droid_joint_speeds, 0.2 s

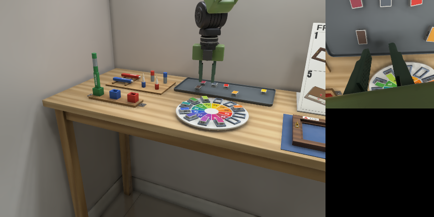R joints -4 55 78 0 48 29, 1016 72 47, -1 0 -100, -42 -91 1, 34. Torso joints 621. Base. Camera 136 429 361, 89 -19 -41, -21 -98 0

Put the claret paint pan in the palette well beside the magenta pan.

[0.06, 0.28, -0.70, 0.02, 0.42, 0.16, 0.67, 0.000, 0.000, 0.000, 0.00]
